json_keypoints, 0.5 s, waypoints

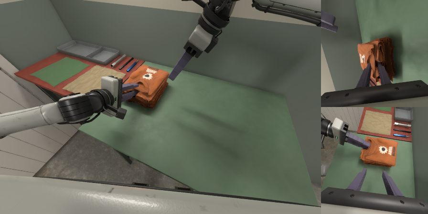R 517 -19 985, 14 40 -91, 95 -32 0, 60. L 508 155 887, 82 -28 -50, -47 16 -87, 25. Base. Head 5 52. Camera 145 6 1236, 61 5 -79, 9 -100 0
{"right": {"points": [500.3, -67.4, 1094.0, 478.8, -6.3, 985.4, 554.3, -31.9, 985.3]}, "left": {"points": [410.0, 188.5, 946.2, 497.7, 158.2, 866.9, 519.0, 150.9, 906.3]}, "base": [0.0, 0.0, 0.000], "head": [0.086, 0.907]}

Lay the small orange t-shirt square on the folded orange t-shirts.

{"right": {"points": [500.2, -67.4, 1093.9, 478.7, -6.3, 985.3, 554.3, -31.9, 985.3]}, "left": {"points": [427.3, 182.3, 945.9, 515.1, 151.9, 866.6, 536.4, 144.6, 906.0]}, "head": [0.083, 0.908]}
